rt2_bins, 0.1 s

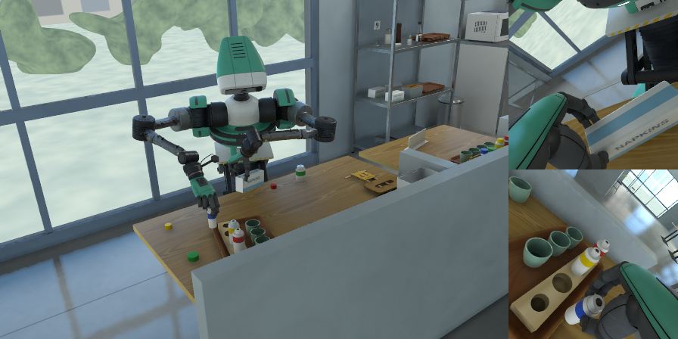R 643 -194 111, 8 3 -100, 90 42 8, 23, tips 15 28 124, 23 66 125, 7 65 125, -10 41 57, -21 40 52. L 366 -51 117, 3 0 -100, 73 68 3, 38, tips 15 -20 124, 24 -73 125, 6 -73 125, -10 -41 57, -22 -41 51. Base. Camera 2165 -190 913, -92 10 -39, 13 99 -6

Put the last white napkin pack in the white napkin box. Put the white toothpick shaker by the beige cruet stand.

0 122 142 129 128 128 128 233 128 128 128 128 128 128 128 128 128 127 129 128 128 129 127 130 143 131 127 128 143 195 128 128 128 128 128 128 128 128 128 128 128 128 128 128 128 128 128 128
